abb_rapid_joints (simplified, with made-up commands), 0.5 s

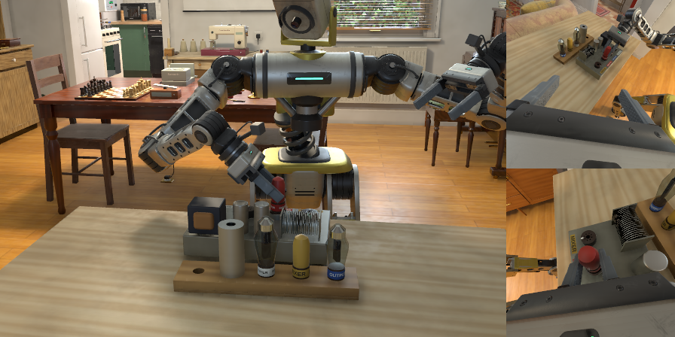R joints 40 38 -33 107 -96 78 -36, 451 -85 927, 12 72 -68, 99 -16 1, 29. L joints 34 66 1 111 -64 84 -32, 405 256 1106, 31 -77 -56, -93 -37 0, 110. Torso joints 374. Camera 1592 -99 1355, -95 -4 -31, -3 100 -1
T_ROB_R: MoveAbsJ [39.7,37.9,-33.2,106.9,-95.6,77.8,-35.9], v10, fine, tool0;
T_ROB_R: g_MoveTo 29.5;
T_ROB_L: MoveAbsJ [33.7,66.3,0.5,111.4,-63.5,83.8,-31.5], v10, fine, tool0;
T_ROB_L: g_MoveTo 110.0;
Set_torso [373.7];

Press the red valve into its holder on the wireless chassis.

T_ROB_R: MoveAbsJ [41.1,37.7,-33.8,106.6,-95.6,79.3,-35.1], v20, fine, tool0;
T_ROB_R: g_MoveTo 40.4;
T_ROB_L: MoveAbsJ [33.8,66.3,0.4,111.4,-63.6,83.8,-31.5], v10, fine, tool0;
